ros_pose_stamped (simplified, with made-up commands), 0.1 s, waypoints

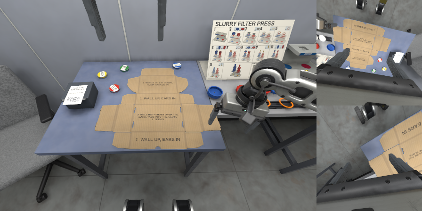R 350 -245 108, -8 5 -100, 27 96 3, 110. L 399 56 395, 0 0 -100, 0 100 0, 110. Base. Head 0 52. Camera 115 0 519, 62 0 -79, 0 -100 0
right_pose: {position: {x: 0.3504, y: -0.2452, z: 0.1077}, orientation: {x: -0.134, y: -0.990, z: -0.021, w: 0.043}}
right_gripper: {position: 0.1100}
left_pose: {position: {x: 0.3990, y: 0.0564, z: 0.3953}, orientation: {x: 0.000, y: 1.000, z: 0.000, w: 0.000}}
left_gripper: {position: 0.1100}
base: {forward: 0.0000, left: 0.0000, turn_left: 0.000}
head: {pan: 0.001, tilt: 0.906}

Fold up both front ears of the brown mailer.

right_pose: {position: {x: 0.3499, y: -0.2169, z: 0.0962}, orientation: {x: -0.055, y: -0.998, z: 0.020, w: 0.021}}
left_pose: {position: {x: 0.3995, y: 0.0573, z: 0.3951}, orientation: {x: 0.000, y: 1.000, z: 0.000, w: 0.000}}
head: {pan: -0.001, tilt: 0.903}
